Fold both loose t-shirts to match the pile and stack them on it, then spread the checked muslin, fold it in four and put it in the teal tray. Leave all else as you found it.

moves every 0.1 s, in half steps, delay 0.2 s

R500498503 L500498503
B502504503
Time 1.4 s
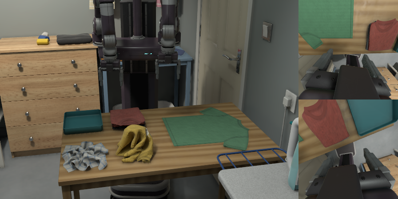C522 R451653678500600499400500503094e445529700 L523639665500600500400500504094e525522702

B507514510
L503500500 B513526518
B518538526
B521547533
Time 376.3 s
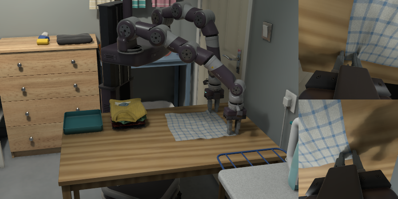C522 R601694621500600500599500517027e547599644 L587694683500600500402500479027e570571701

hold
R494504500500500500495 L497504500500500497497
R492504501 L493502499
R490504499500500500496 L490502499500500500494
R489504501
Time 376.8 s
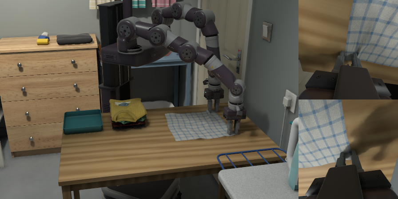C522 R600694621500600500599500517022e547599644 L586694683500600500402500479024e570571701

R490504502500500500497 L496504502500500500495
R492504501 L494502500
R492504501500500500496 L494502500500500500496
L494504500
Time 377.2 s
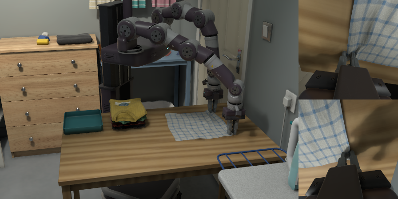C522 R599693621500600499599500517015e547597643 L585694683500600500402500479015e569571701

R493504502500500500494 L496504502500500500494
R493504502502500501494 L496504502500500500494
hold
R494506500
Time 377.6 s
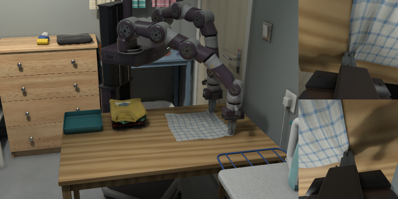C522 R599693621500600499599500517003e547595643 L585694682500600500402500479003e569571700

L496502502
R494504500
L497504503
hold
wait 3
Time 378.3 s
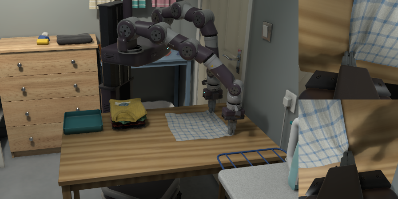C522 R598693620500600500599500517003e547596643 L585694682500600500402500479003e569571700

hold
hold
hold
hold
hold
hold
hold
hold
hold
hold
hold
hold
hold
hold
hold
R496506502
hold
R496504502
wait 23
R493500502 L496500502
R490494499 L493494502
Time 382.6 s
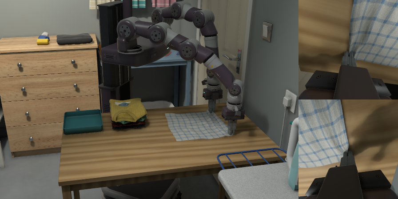C522 R599693621500600500599500517003e547596643 L585694682500600500402500479003e569571700

R488486498 L490486499
R487478500 L487480500
R483472501 L484474500
R482468500498498499500 L483470499
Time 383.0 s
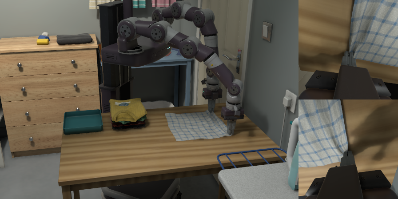C522 R597693620499600500599500517002e547592642 L584693682500600500402500479003e568569700

R478464498 L481466497
R474462497 L477464496
R473462495 L473462495
R470462496502500501500 L471462497
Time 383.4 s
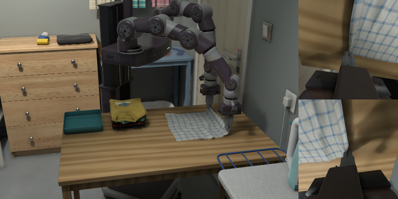C522 R594686620500600499598500518002e547581641 L580686682500600500402500479003e566563699

R467462496 L469464497
R465462494 L467466496500500500500
R464466493 L465468494
R463470495500498500500 L465470494
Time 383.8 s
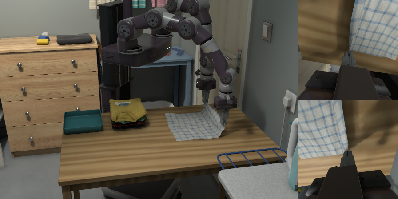C522 R587678618500600500598500518002e544569639 L574678680500600500402500479003e561554699

R463474495 L464474493
R461476493 L462478492
R458480494 L463482495
R460484495 L463486495
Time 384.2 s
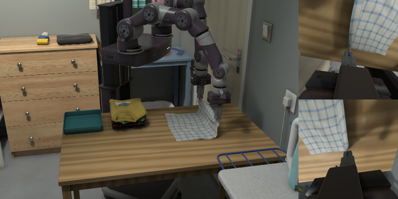C522 R579671616501600500598499518002e540560638 L566671679501600500402500479003e554548698

R460490495 L461490493
R461494493 L461494493
R460498492 L463500495
R458502494502498501500 L463502495
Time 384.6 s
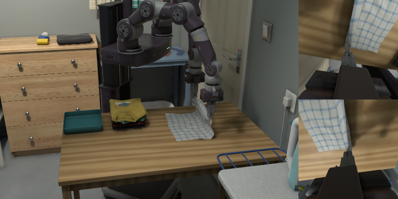C522 R570668615501600500598499518002e536554636 L558668677500600500402500479003e548545696

R460506495 L461506493500500500500
R463510495 L463510495
R464514493 L464516496
R463518495 L465520494
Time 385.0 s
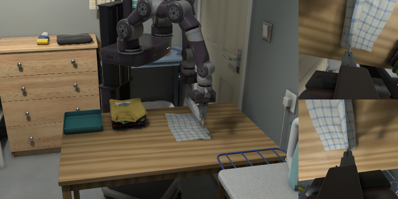C522 R561669613500600501598500519002e532552633 L549669675501600500402501480003e542545694

R464522496497498500500 L465522494
R464526496 L467524496
R467528496500500500500 L469528497
R470528496 L471530497
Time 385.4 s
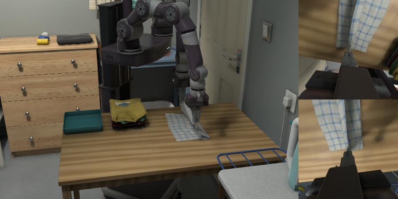C522 R553674611500600500598500520002e529553630 L541674673501600500402501479003e536549690

R474528497 L474530497
R476528498 L476528498
R478526498 L480526499
R482524500 L482524500
